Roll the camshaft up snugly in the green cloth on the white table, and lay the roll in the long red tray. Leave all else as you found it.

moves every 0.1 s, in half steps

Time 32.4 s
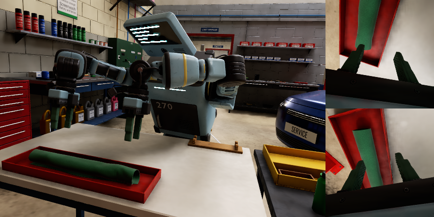C511 R413562439494598480525521595060e400505525 L479563419494598480525521595060e559504442

hold
hold
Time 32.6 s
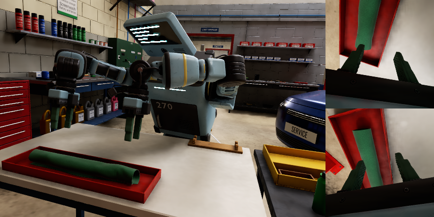C511 R413562439494598480525521595060e400505525 L479563419494598480525521595060e559504442

done
